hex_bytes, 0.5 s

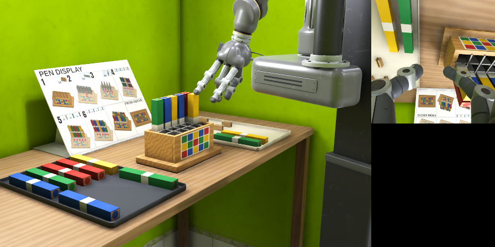R 123 248 1401, -25 96 11, -55 -4 -83, 34, tips 0 -30 176, 30 122 159, 0 28 179, -30 124 157. Base. Camera 433, 0 24 97, 100 0 0

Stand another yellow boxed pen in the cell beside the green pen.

BDE3F1A067FC9437A9C60800800800800800800800800800800800800800800800
